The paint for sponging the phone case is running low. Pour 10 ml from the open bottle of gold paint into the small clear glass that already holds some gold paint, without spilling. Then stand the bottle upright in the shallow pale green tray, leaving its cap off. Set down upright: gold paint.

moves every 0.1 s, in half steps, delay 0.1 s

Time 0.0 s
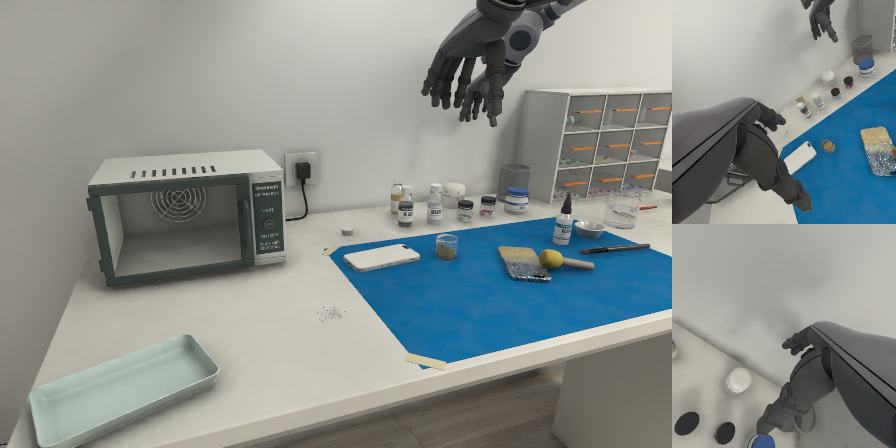C520 R592532539500600500469500595096t515488623i526605624m505606625r484606622l460602603e658433483 L554513432500600500531500405096t515512623i526395624m505394625r484394622l460398603e563439331

hold
B499504496
B498513487
B496525475
B493538463
B492549452
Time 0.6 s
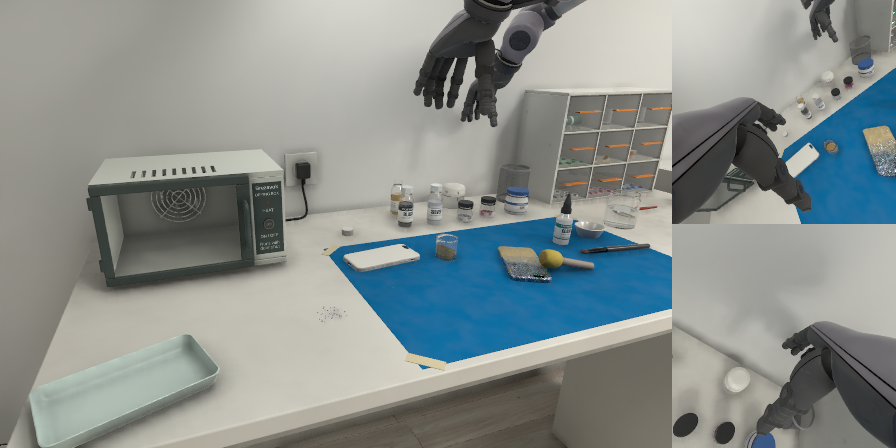C520 R593532539500600500473500596096t515488623i526605624m505606625r484606622l460602603e656433481 L550513434500600500526500404096t515512623i526395624m505394625r484394622l460398603e556439332

B491556444
B491561439
B491563438
B491563437
B491560440
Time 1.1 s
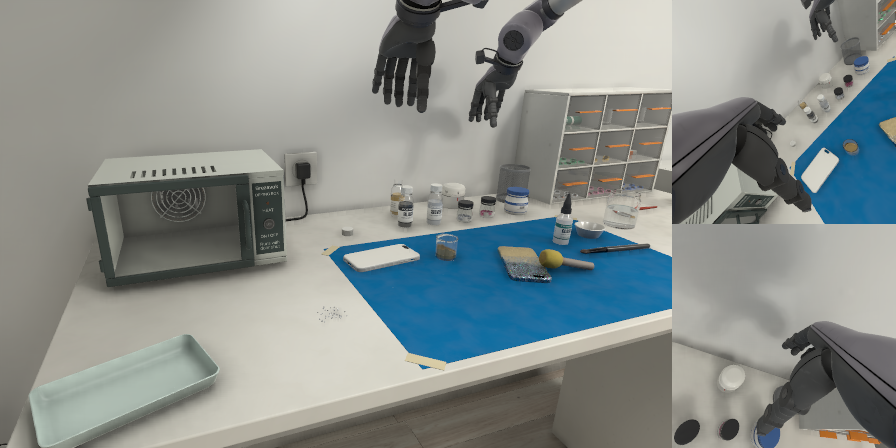C520 R595532538500600500495500600096t515488623i526605624m505606625r484606622l460602603e645433468 L530513445500600500505500400096t515512623i526395624m505394625r484394622l460398603e516439343

B492553446
B493544456
B495534467
B496522478
B498509490
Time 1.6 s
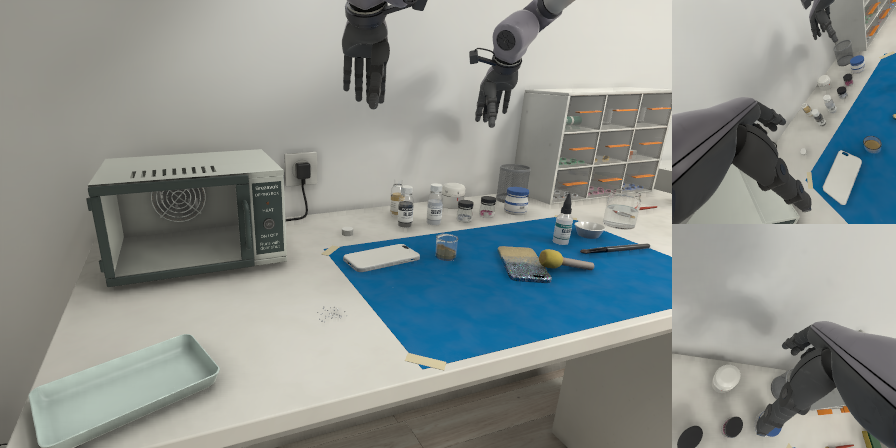C520 R596532537500600500512500599096t515488623i526605624m505606625r484606622l460602603e633433459 L517513456500600500488500401096t515512623i526395624m505394625r484394622l460398603e483439361

hold
hold
hold
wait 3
Lr501507501l500501500
Lr503533498l504518506
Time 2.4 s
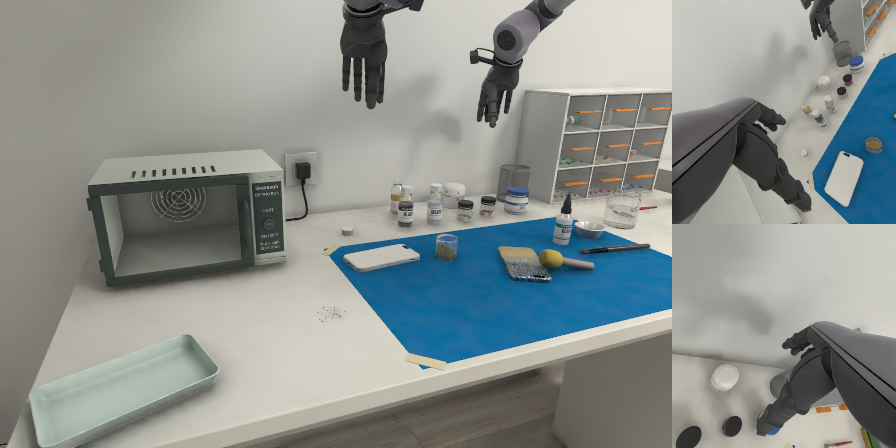C520 R597532537500600500513500599096t515488623i526605624m505606625r484606622l460602603e632433458 L517513457500600500487500401096t515512623i526395624m505394625r484394622l460398603e481439362

Lr505560474l510548499
Lr504552453l512560473
Lr501526452l507539454
Lr500506475l502513461
hold
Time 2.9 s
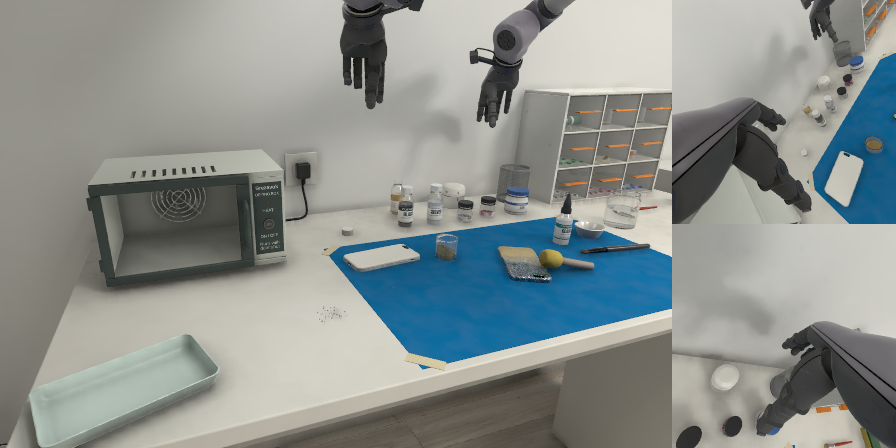C520 R597532537500600500513500599096t515488623i526605624m505606625r484606622l460602603e632433458 L517513457500600500487500401096t515512623i526395624m505394625r489459577l473462578e481439362

Lr500500495l500500494
L501502506501498496500t500497501i500503501m500503500r500500496l500500498
L501510518502496490500t500494501i499506501m500507500
L500516535503492484500t500491501i499509501m500509500
L500522547504490478500t500490500i499509500m500510500
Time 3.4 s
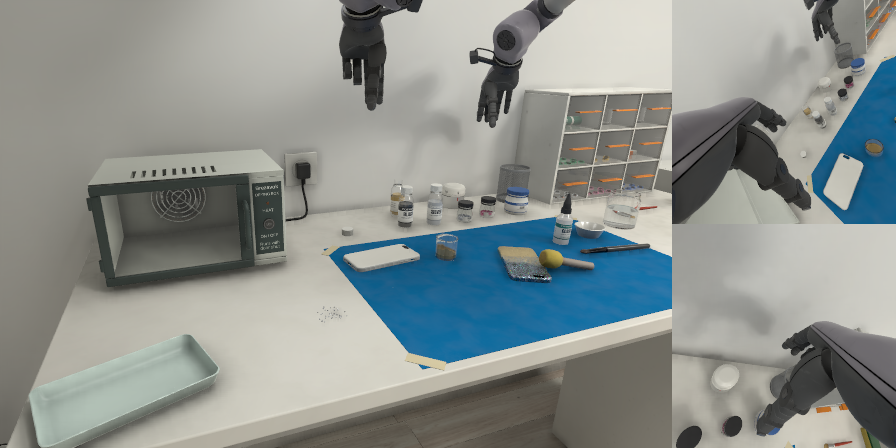C520 R597532537500600500513500599096t515488623i526605624m505606625r484606622l460602603e632433458 L517514459503600501488501401096t515509624i526398626m505397625r489460566l473462560e481441363

L500528555505488472500t500490500i499509500m500510500
L500530559503486470500t500496500i500502500m500501500
L501532563504484468500t500489501i500505500m500506500r500500499l500500499
L501532563506484469500t500498500i500499500m500501500r500499500l500501500
L502530559506486469500t500497500i500503500m500505500r500500501l500500501
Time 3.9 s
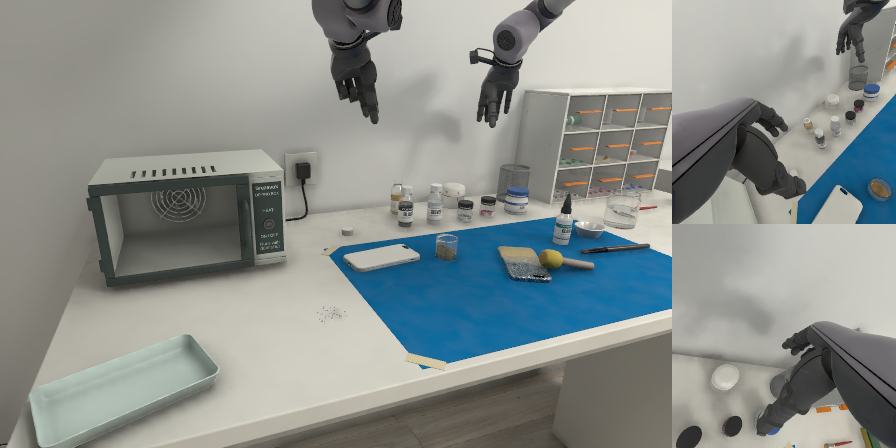C520 R597532537500600500513500599096t515488623i526605624m505606625r484606622l460602603e632433458 L518521474528596505501505400072t515496625i525409626m505408625r489460566l473462559e487453370

L499532561506486469500t500497500r500500501l500500501
L501532563506486469500t501480499i499510500m500510499r500500498l500499498
L502532559505486470500t500501500i500500499m500501500r500500499l500500499
L500534559503484470500i500500499
L501536561504484468500t499510500r500500501l500500501
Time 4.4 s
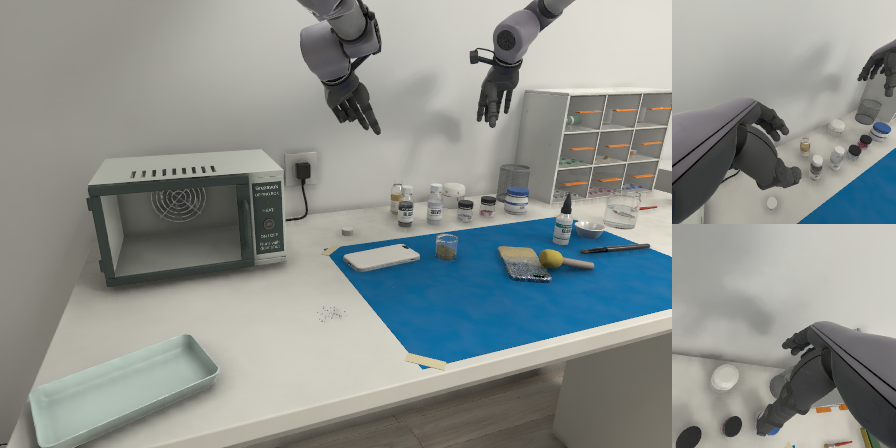C520 R597532537500600500513500599096t515488623i526605624m505606625r484606622l460602603e632433458 L520529490554583515516507402052t516483625i524416626m505417625r489460565l473462559e494464382

L502532559506486469500
L502532559505486470500
L501534561503484470500
L504534558503486470500
L501530551503488472500
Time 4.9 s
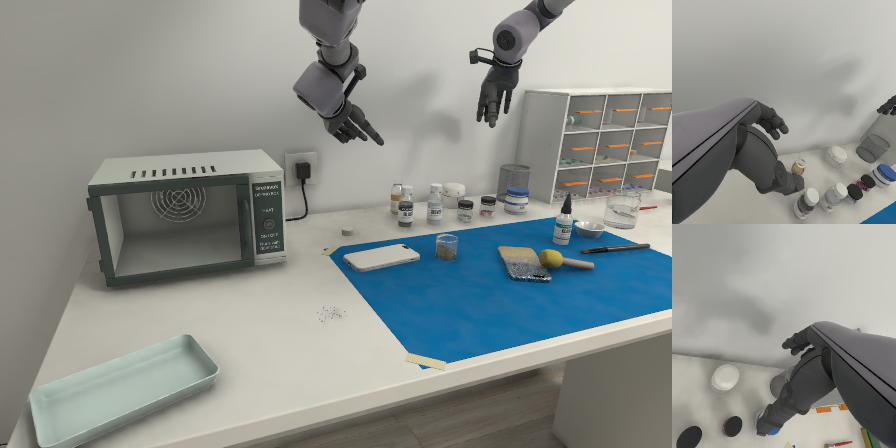C520 R597532537500600500513500599096t515488623i526605624m505606625r484606622l460602603e632433458 L521538507572564526531504405064t515493625i524414625m505413625r489460566l473462559e502470400

L501522541504490478500
L501514529502492486500
L500508512
hold
hold
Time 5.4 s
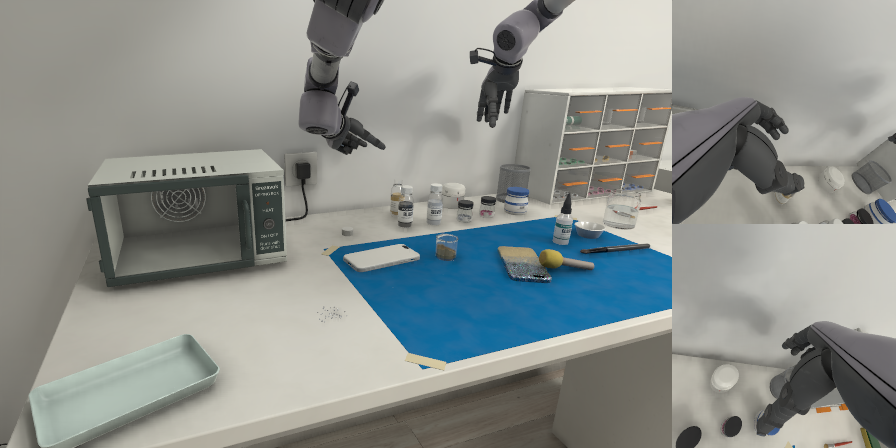C520 R597532537500600500513500599096t515488623i526605624m505606625r484606622l460602603e632433458 L522543517580550534539500408064t515493625i524414625m505413625r489460566l473462559e506471415

hold
R500502500 L500502500
R500514500e500514500 L500514500e500514500
R500530500e500528502 L500530500e500530498
R500546498e500548498 L500544498e500542502
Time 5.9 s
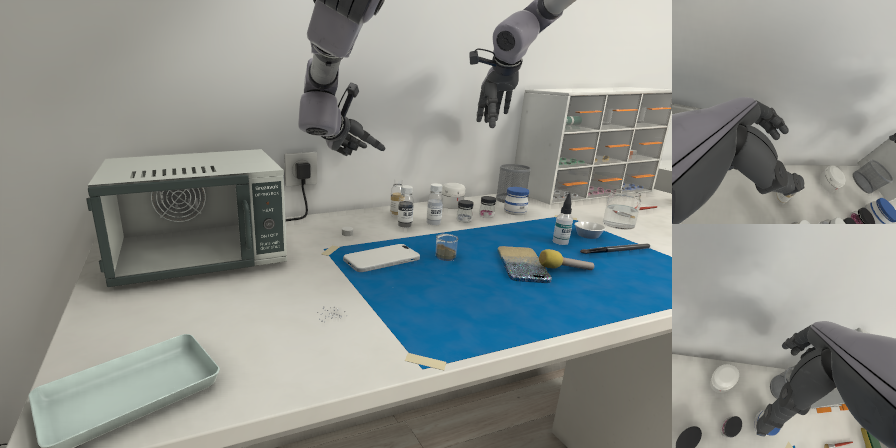C520 R597533537500600500513500599096t515488623i526605624m505606625r484606622l460602603e632435458 L522544517580550534539500408064t515493625i524414625m505413625r489460566l473462559e506472415

R500552500e501570484 L500552498e504542509
R500550500e500564488 L500548500e503542509
R500544500e501550496 L500544500e501540504
R499538504e500544498 L500542502e500540502
R500540500e500542500 L500540500e500540500
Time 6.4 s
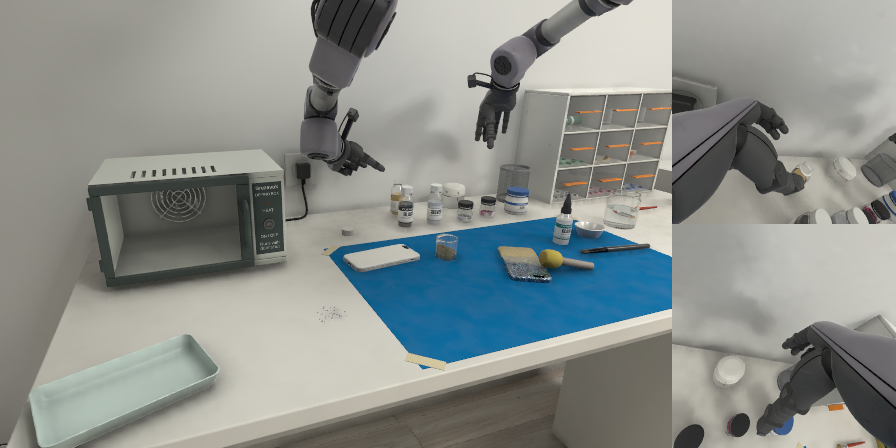C520 R597546537500600500513500599096t515488623i526605624m505606625r484606622l460602603e632450456 L522557517580550534539500408064t515493625i524414625m505413625r489460566l473462559e507483416

R500538500e500534502 L500538498e498540498
R500538500e499534504 L498538500e498540498
R500530502e500518512 L498532500e496540491
R500518502e499500516 L500518500e494532487
hold
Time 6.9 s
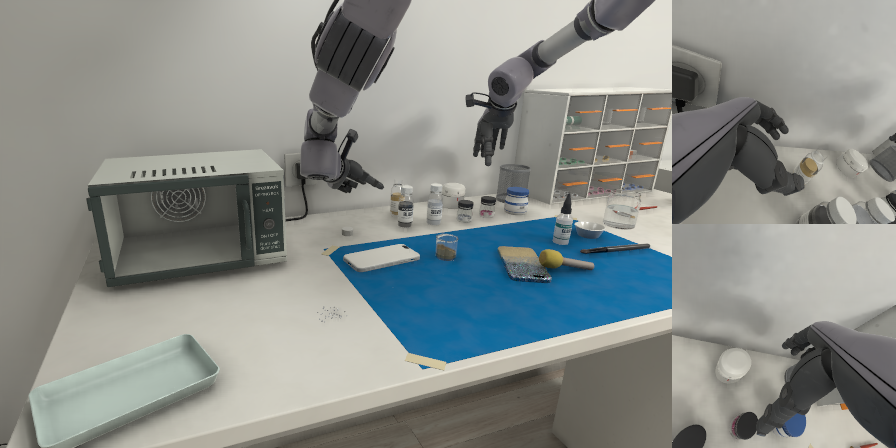C520 R597556537500600500513500599096t515488623i526605624m505606625r484606622l460602603e632459457 L522567517580550534539500408064t515493625i524414625m505413625r489460566l473462559e507494416

hold
hold
R500502498
Li500502501
L509508506t500497500i499505501m500504500
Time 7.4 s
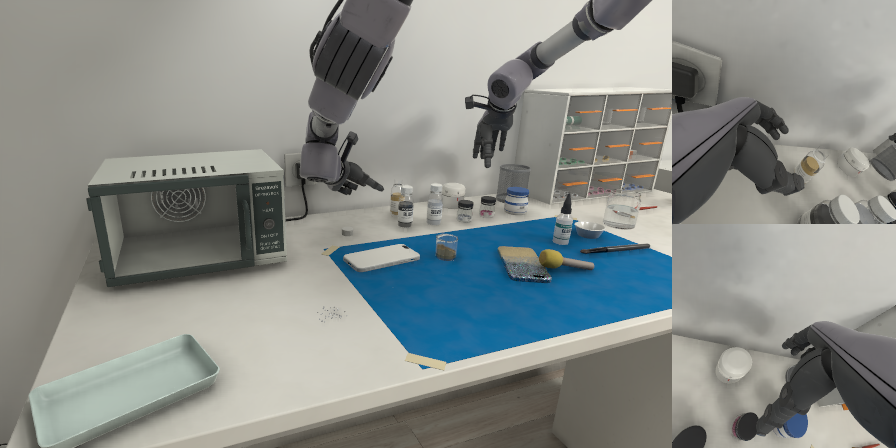C520 R597556537500600500513500599096t515488623i526605624m505606625r484606622l460602603e632458458 L522567517580550534539500408064t515493625i524414625m505413625r489460566l473462559e506496414

L524518512500502500500t500496500i499506500m500505500
L541528522500504500500t500496500m500505500
L550534525500506500500t500496500i500503500m500505500
L552534526t500497500m500503500
L549532521500504500500t500499500m500501500
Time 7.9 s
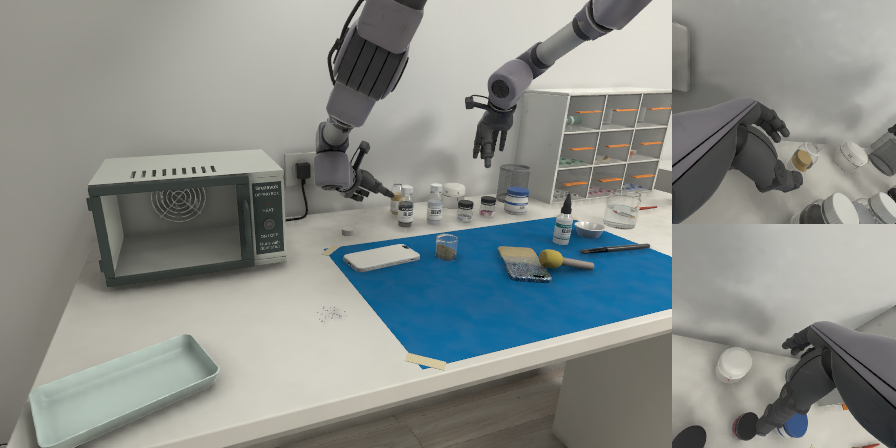C520 R597556537500600500513500599096t515488623i526605624m505606625r484606622l460602603e632458458 L531574521581550531536500407053t515488625i523421625m505420625r489460566l473462559e513497423

L540528515t500494499i500504499m500503499r500500499l500500499
L526518513t500500499i500500499m500501500r500501500l500501500
L517510507498502500500t500499500i500499500r500500501
Lm500499500r500500501l500500501
L500502500
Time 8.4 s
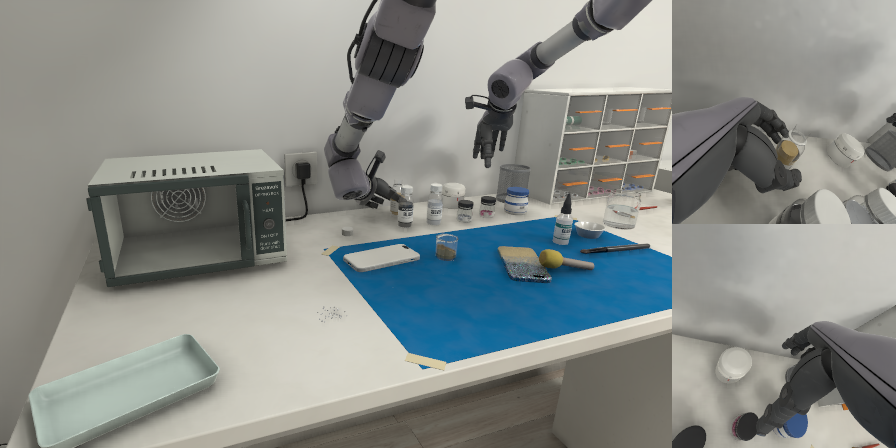C520 R597556537500600500513500599096t515488623i526605624m505606625r484606622l460602603e632458458 L540579524582550530534500406049t515485624i523422625m505422625r489460566l473463559e521494438

hold
Lt500496500i500504500m500504500
Lt500495500i500505500
Lt500495500i500505500m500504500
Lt500495500i500505500m500504500
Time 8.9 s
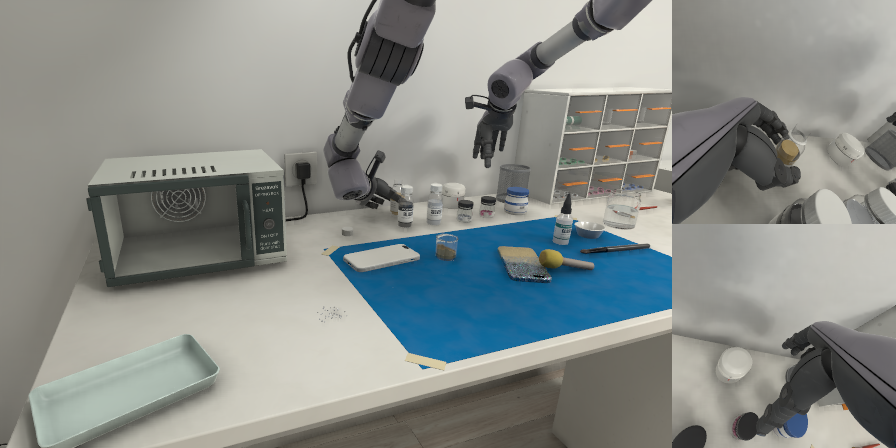C520 R597556537500600500513500599096t515488623i526605624m505606625r484606622l460602603e632458458 L540579524582550529534500406041t515481624i523426625m505425625r489460567l473462560e521493440

Lt500496500i500505500m500504500
Lt500496500i500505500m500504500
Lt500496500i500505500m500504500
Lt500501500i500500499m500504500
Lt500498500i500501500m500499500
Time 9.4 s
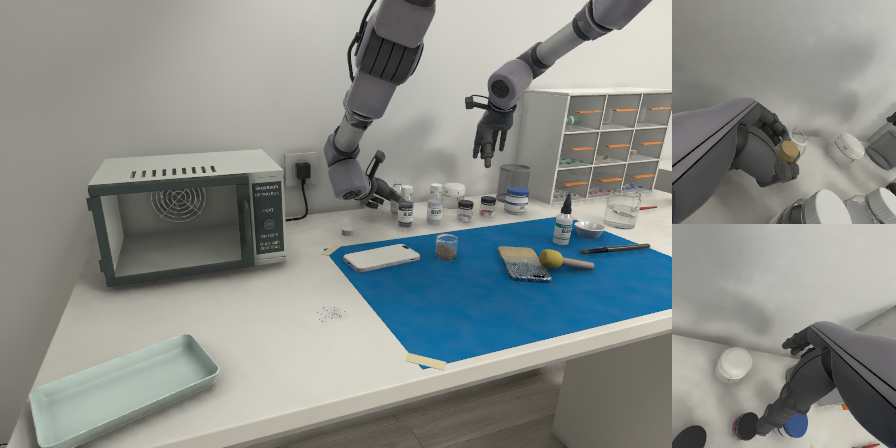C520 R597556537500600500513500599096t515488623i526605624m505606625r484606622l460602603e632458458 L540579524582550529534500406032t515477625i522431626m505431625r489460567l473462560e521493440

Lt501492498i500503499m500501499r500500499l500500499
Lt501486497i499507499m500504499r500500497l500500497
Lt501485496i499508498m500507498
Lr500500497l500500497
Li499508498r500500497
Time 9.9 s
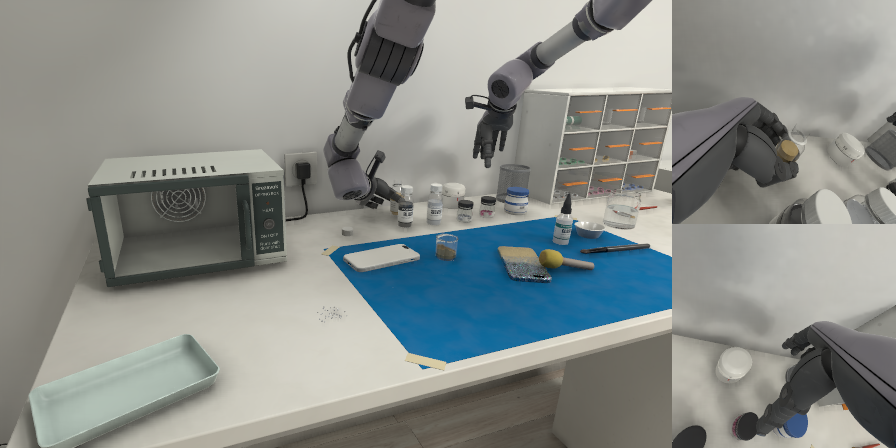C520 R597556537500600500513500599096t515488623i526605624m505606625r484606622l460602603e632458458 L540579524582550529534500406029t515475624i522432625m505431625r489460564l473462557e521493440

Lr500500497l500500498
Lr500500497l500500498
hold
L500494500r500499497l500499498
L500478500500500502500
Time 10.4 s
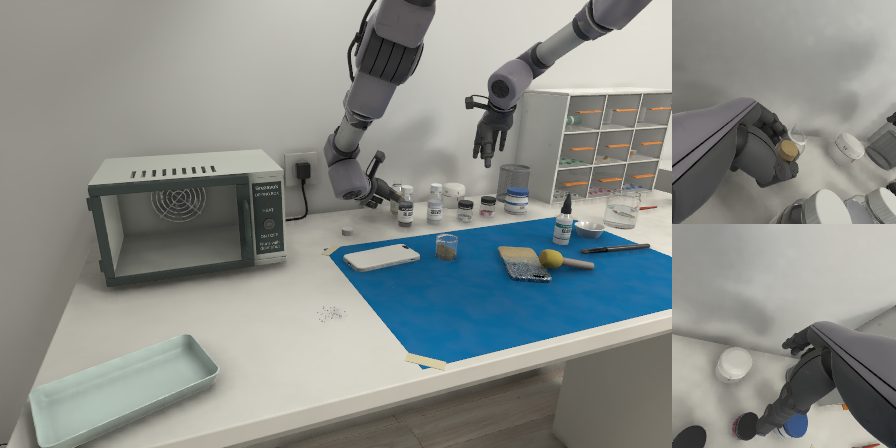C520 R597556537500600500513500599096t515488623i526605624m505606625r484606622l460602603e632458458 L540579524582550529534500406029t515475624i522432625m505431625r489460559l473462554e521493440

L500464498
L501442496500502502500r500499498l500499498
L503422496502506500500
L504412489502516500500
L507418481500528502500
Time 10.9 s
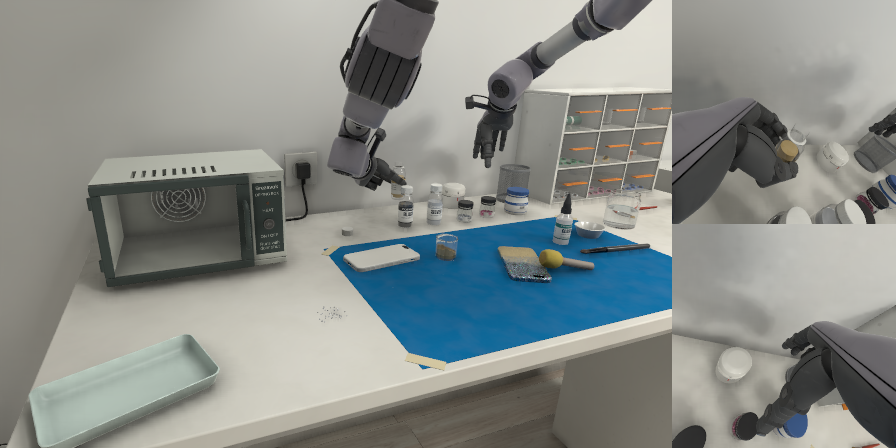C520 R597556537500600500513500599096t515488623i526605624m505606625r484606622l460602603e632458458 L540565523582551526530500405029t515475624i522432625m505431625r488458556l472461551e517500419

L510430477500534502500
L511446474500536500500
L512462470500536500500
L512470468500536500500
L515476464500538500500
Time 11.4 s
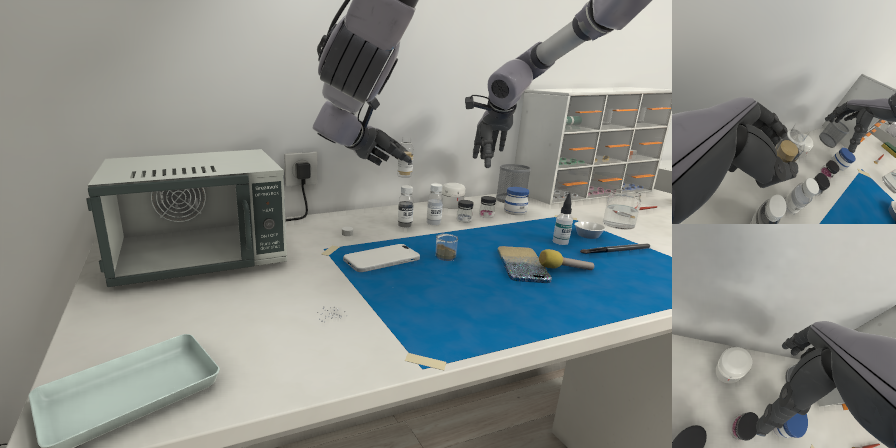C520 R597556537500600500513500599096t515488623i526605624m505606625r484606622l460602603e632458458 L543550515585553500500500400029t515475624i522432625m505431625r488458556l472461551e508497414

L513480464500538500500
L515484462504536501500
L515488464508534503500
L515492462511532508500
L515494464514532511500
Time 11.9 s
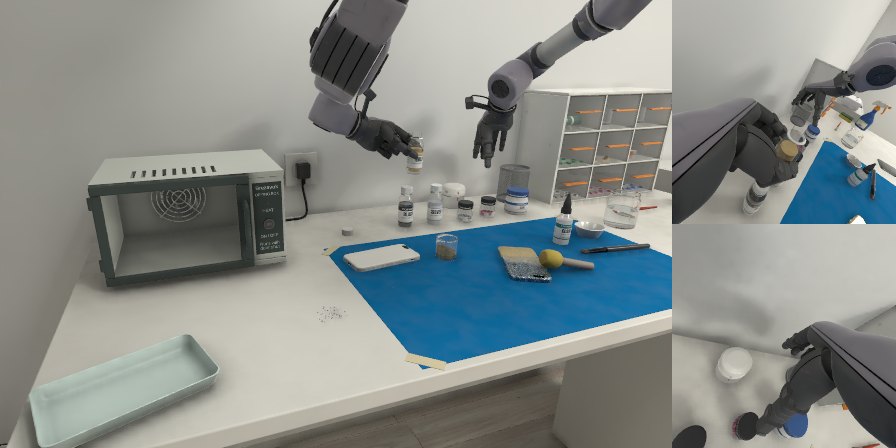C520 R597557537500600500513500599096t515488623i526605624m505606625r484606622l460602603e632458458 L546546503579556474467503406029t515475624i522432625m505431625r488458556l472461551e505495416

L515496464518530511500
L514496466521528510500
L514500466521526510500
L515502464523526510500
L514502466525524509500
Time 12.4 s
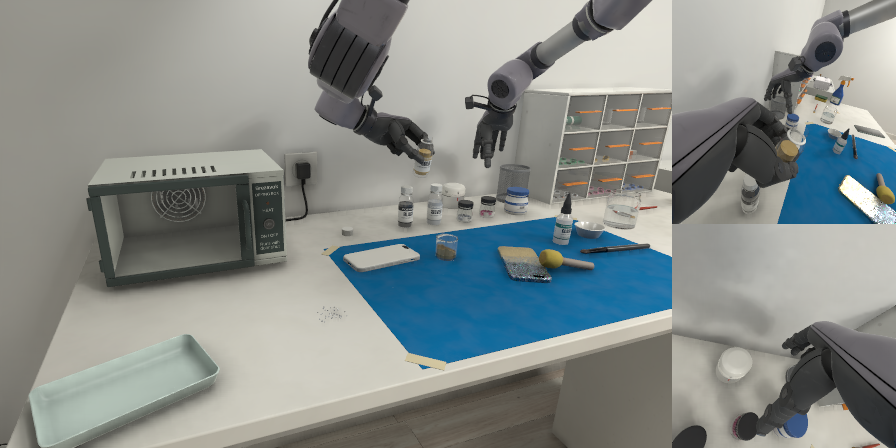C520 R597556537500600500513500599096t515488623i526605624m505606625r484606622l460602603e632458458 L549546493564569467443514419029t515475624i522432625m505431625r488458556l472461551e505495413

L512504468525522507500
L512506468527522507500
L512508468530522505500
L510512467530520505500
L510514469528518503500
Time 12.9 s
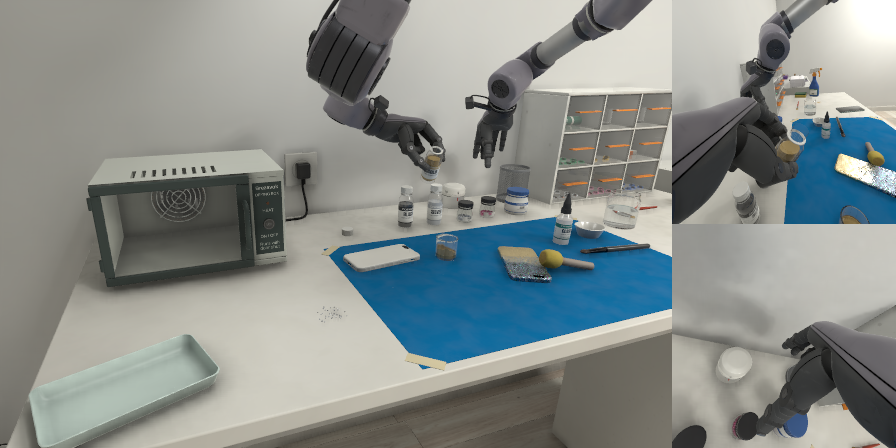C520 R597556537500600500513500599096t515488623i526605624m505606625r484606622l460602603e632458458 L552548484553581475426529439029t515475624i522432625m505431625r488458556l472461551e504496407

L510516469530518503500
L509518471530516501500
L509524471532512502500
L509530471535508500500
L507538471535504500500
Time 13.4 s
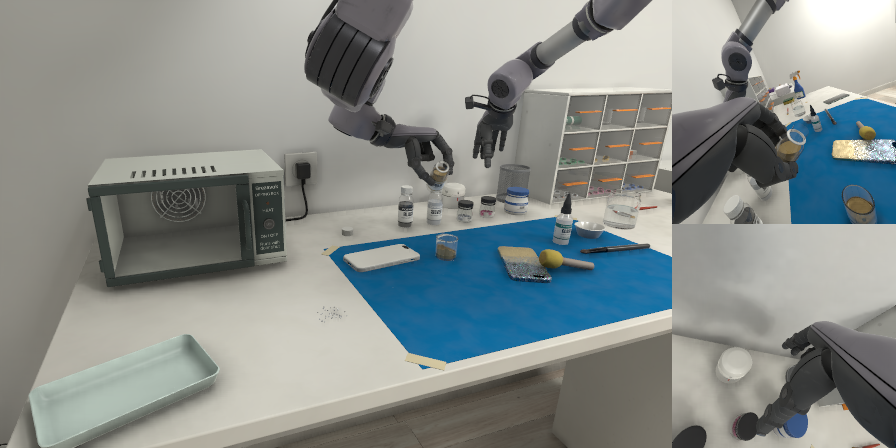C520 R597556537500600500513500599096t515488623i526605624m505606625r484606622l460602603e632458458 L554553477549587492418542460029t515475624i522432625m505431625r488458556l472461551e504497399

L505546474536502500500
L504556478534500502500
L505562485532500502500
L504558489524500500500
L501548496516500499500
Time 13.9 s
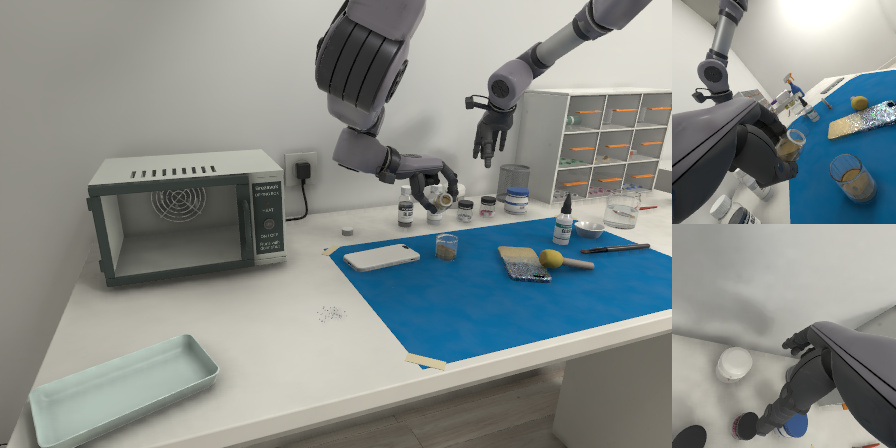C520 R597557537500600500513500599096t515488623i526605624m505606625r484606622l460602603e632458458 L556568472549585519418552476029t515475624i522432625m505431625r488458556l472461551e508498391

L498526500508500499500
L498510500
hold
hold
hold
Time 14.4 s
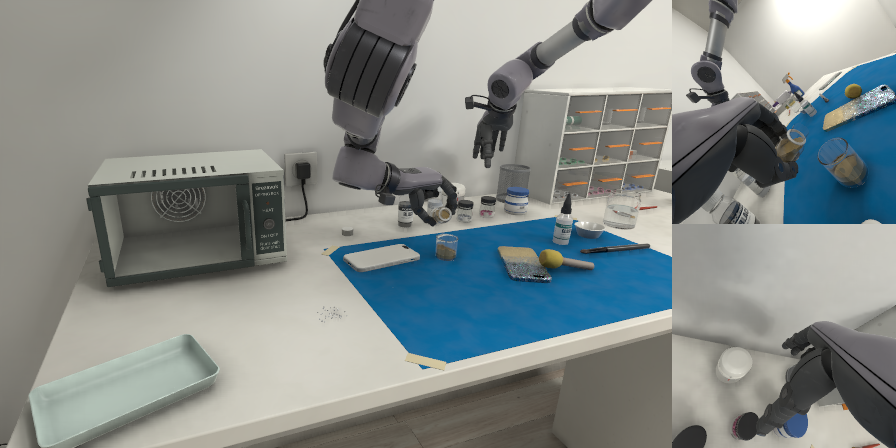C520 R597556537500600500513500599096t515488623i526605624m505606625r484606622l460602603e632458458 L556573472549584523418553478029t515475624i522432625m505431625r488458556l472461551e511500392

hold
hold
hold
hold
hold
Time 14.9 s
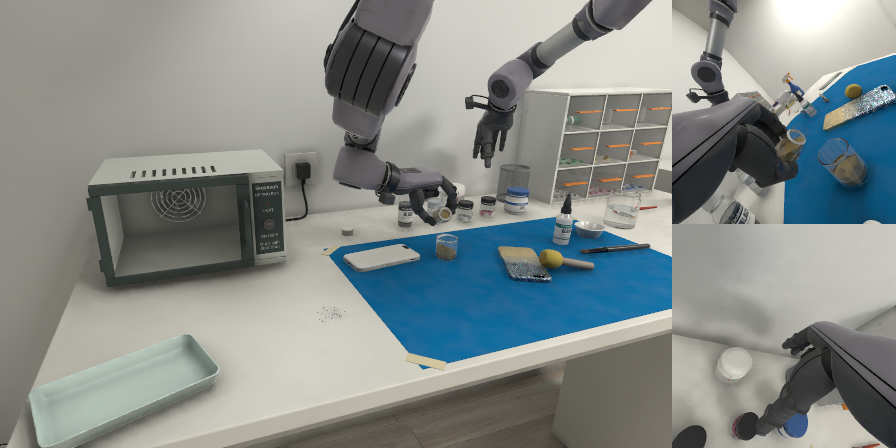C520 R597557537500600500513500599096t515488623i526605624m505606625r484606622l460602603e632458458 L556573472549584523418553478029t515475624i522432625m505431625r488458556l472461551e511500392

L499500496508500501500
L499498492518500501500
L499500486524500500500
L497500485528500501500
L498502489528500501500
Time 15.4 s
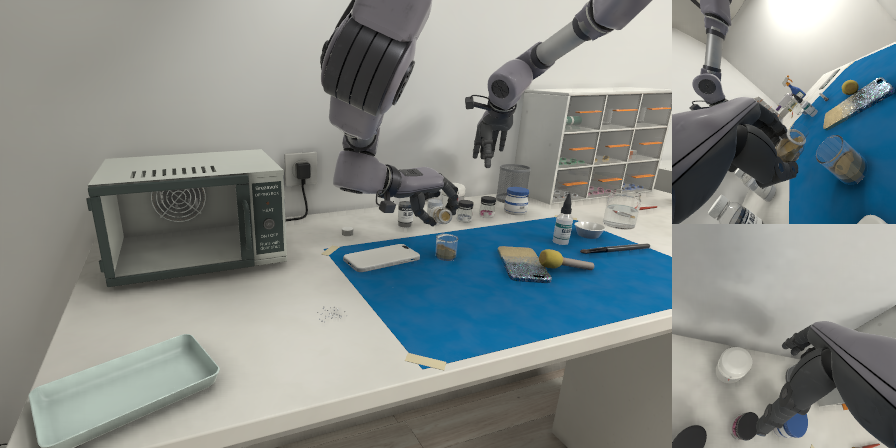C520 R597557537500600500513500599096t515488623i526605624m505606625r484606622l460602603e632458458 L555572471548580534418556486029t515475624i522432625m505431625r488458556l472461551e510499390

L500502490524500500500
L501502494518500499500
L499500496514500501500
L498500500508500499500
hold
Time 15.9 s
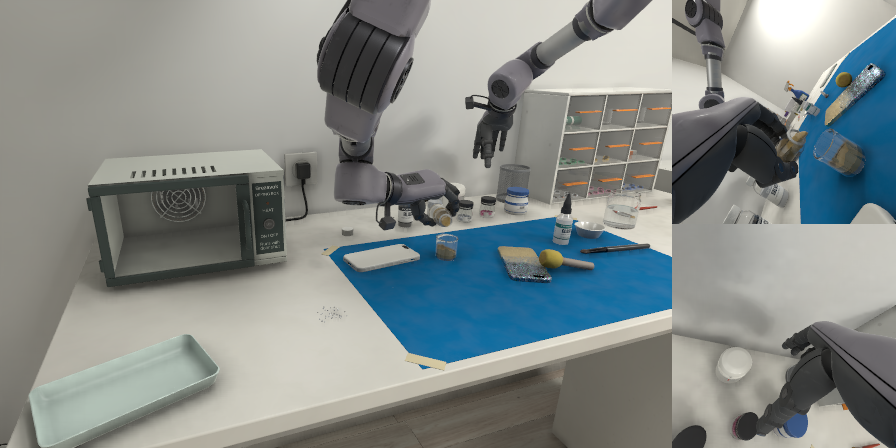C520 R597556537500600500513500599096t515488623i526605624m505606625r484606622l460602603e632458458 L555572469548573549418557496029t515475624i522432625m505431625r488458556l472461551e509498387

hold
hold
hold
hold
hold
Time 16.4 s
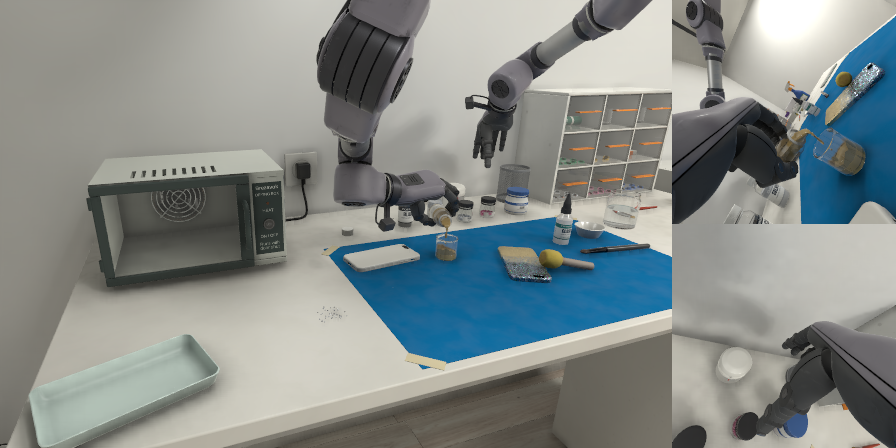C520 R597556537500600500513500599096t515488623i526605624m505606625r484606622l460602603e632458458 L555572469549572549418557496029t515475624i522432625m505431625r488458556l472461551e509498387

hold
hold
hold
hold
hold
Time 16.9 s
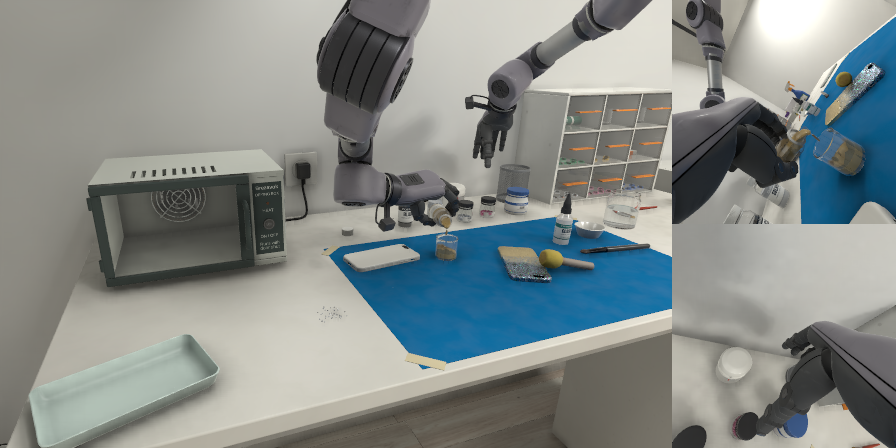C520 R597556537500600500513500599096t515488623i526605624m505606625r484606622l460602603e632458458 L555572469549572549418557496029t515475624i522432625m505431625r488458556l472461551e509498387

hold
hold
hold
hold
hold
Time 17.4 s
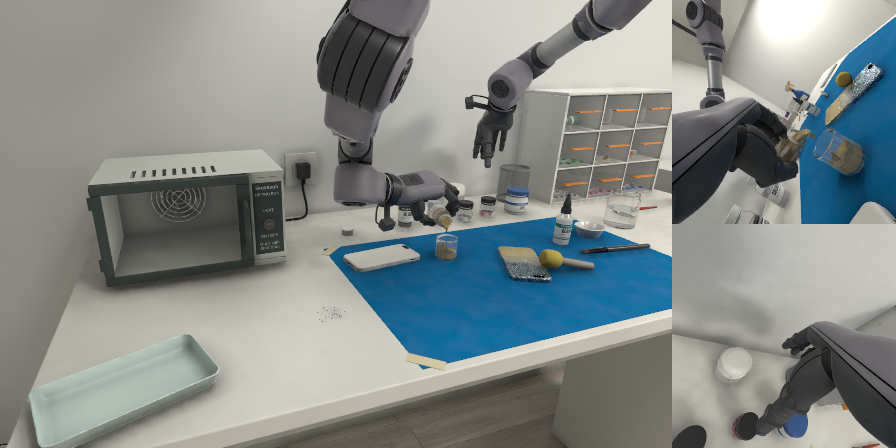C520 R597556537500600500513500599096t515488623i526605624m505606625r484606622l460602603e632458458 L555572469549572549418557496029t515475624i522432625m505431625r488458556l472461551e509498387

hold
L500498498504500501500
L500498498506500501500
L500500498506500501500
hold
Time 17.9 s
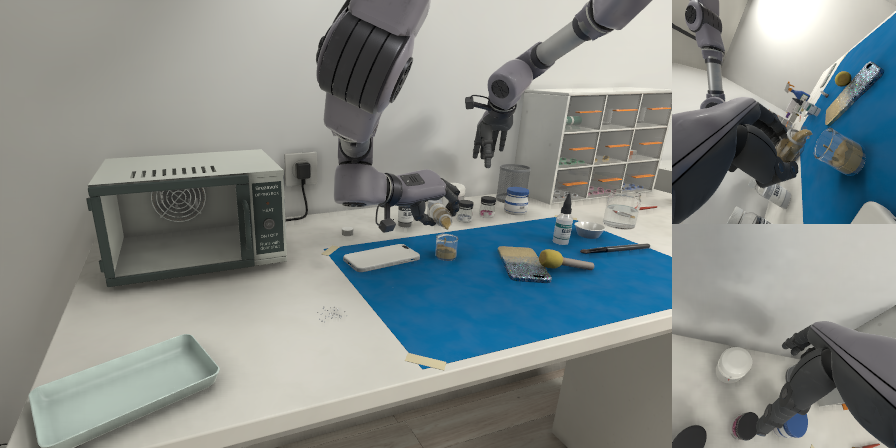C520 R597557537500600500513500599096t515488623i526605624m505606625r484606622l460602603e632458458 L555572469548571551418557498029t515475624i522432625m505431625r488458556l472461551e508498386

hold
hold
hold
hold
hold
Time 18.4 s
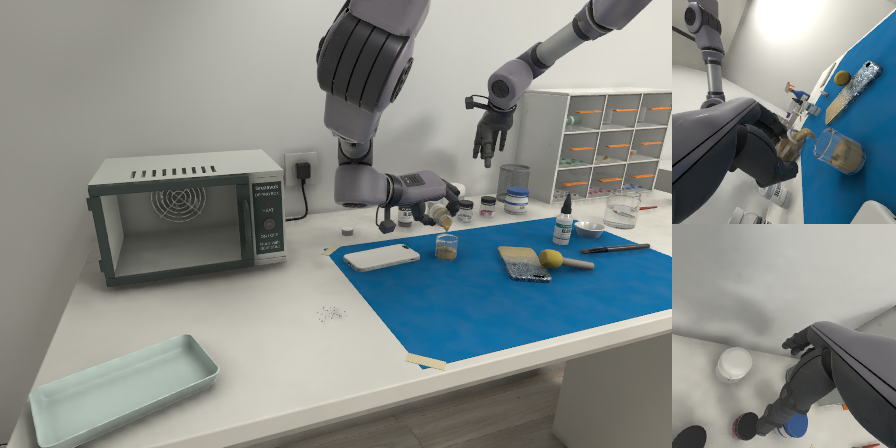C520 R597556537500600500513500599096t515488623i526605624m505606625r484606622l460602603e632458458 L555572469548571552418557498029t515475624i522432625m505431625r488458556l472461551e509498386

hold
hold
hold
hold
hold
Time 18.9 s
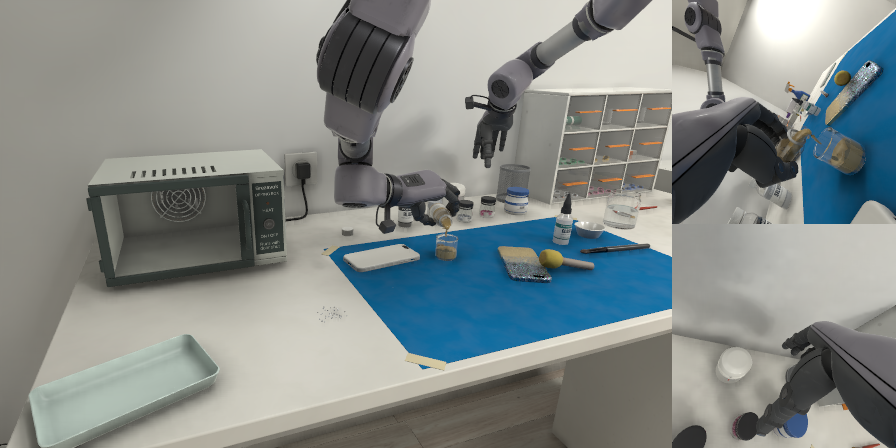C520 R597556537500600500513500599096t515488623i526605624m505606625r484606622l460602603e632458458 L555572469548571552418557498029t515475624i522432625m505431625r488458556l472461551e509498386

hold
hold
hold
hold
hold
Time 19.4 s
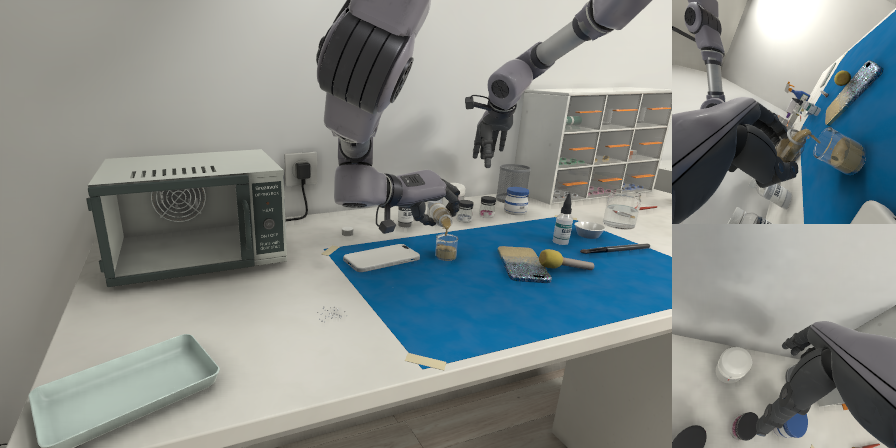C520 R597556537500600500513500599096t515488623i526605624m505606625r484606622l460602603e632458458 L555572469548571552418557498029t515475624i522432625m505431625r488458556l472461551e509498386

hold
L500500502498500500500
L499500504486500499500
L499500506474500499500
L500496510467500500500
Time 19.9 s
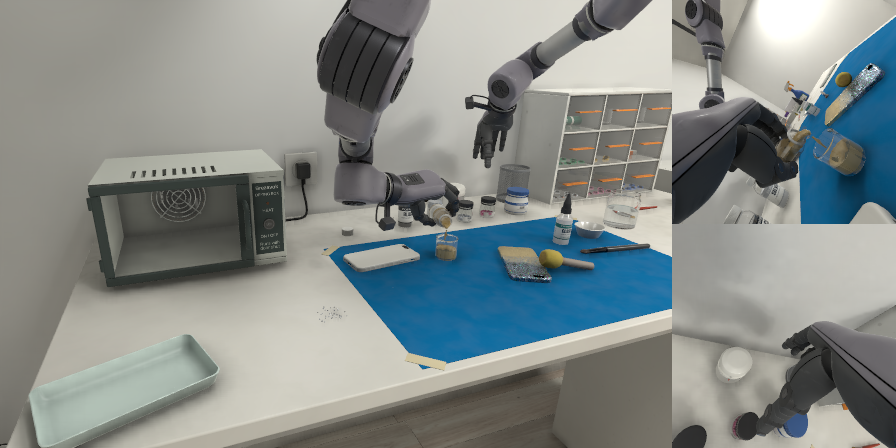C520 R597557537500600500513500599096t515488623i526605624m505606625r484606622l460602603e632458458 L555572469548574546418557495029t515475624i522432625m505431625r488458556l472461551e509498387

L500494512465500500500
L500492512468500498500
L501494508472500499500
L499496504484500501500
hold
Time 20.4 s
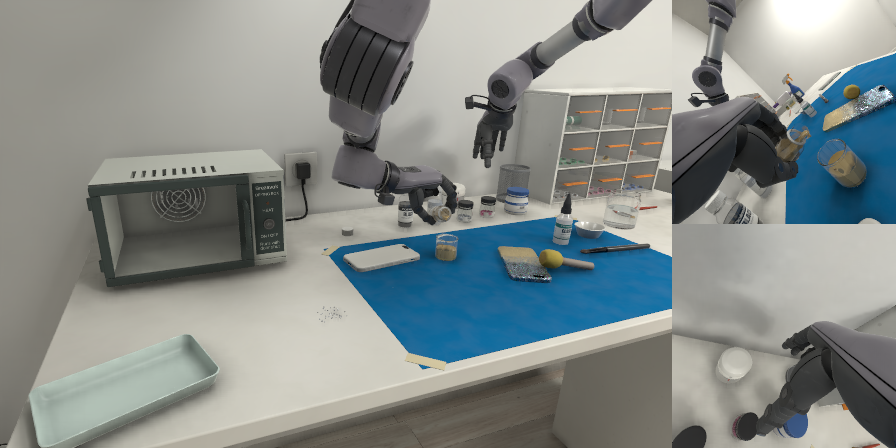C520 R597556537500600500513500599096t515488623i526605624m505606625r484606622l460602603e632458458 L555571471548584524418553479029t515475624i522432625m505431625r488458556l472461551e509499390

L500500500
hold
hold
hold
hold
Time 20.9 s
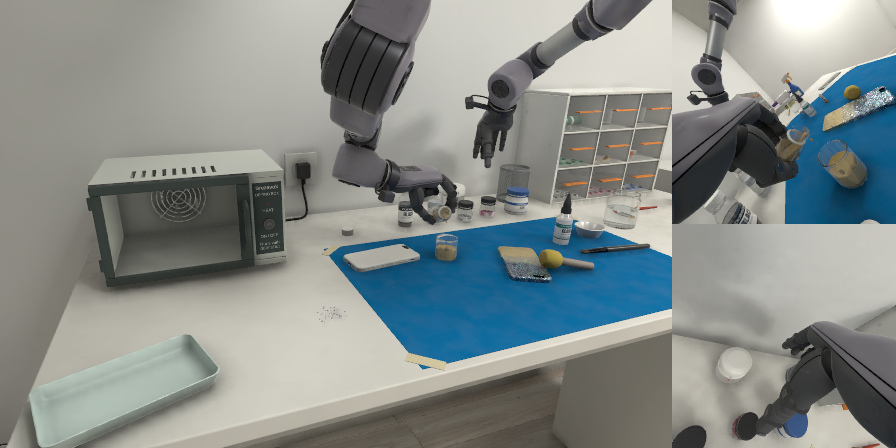C520 R597556537500600500513500599096t515488623i526605624m505606625r484606622l460602603e632458458 L555571471548584523418553479029t515475624i522432625m505431625r488458556l472461551e510499391

hold
hold
hold
hold
hold
